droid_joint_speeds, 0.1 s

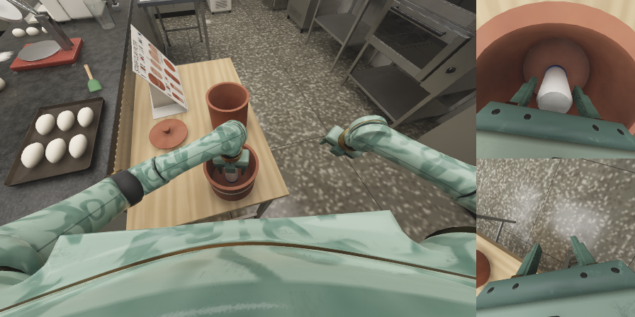R joints 13 64 -32 120 61 -88 113, 407 -380 141, 40 -15 -91, -65 -74 -16, 58. L joints 42 9 -68 97 87 -131 112, 350 1 108, -1 2 -100, -13 -99 -2, 70. Torso joints 431. Base. Camera 103 -5 650, 48 -3 -88, -7 -100 0

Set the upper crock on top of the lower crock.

[0.76, -0.47, -0.23, 0.04, 0.54, -0.99, -0.10, 0.50, 0.48, 0.09, -0.09, 0.38, 0.93, -0.50, 0.75, 0.36, 0.000, 0.000, 0.000, 0.00]
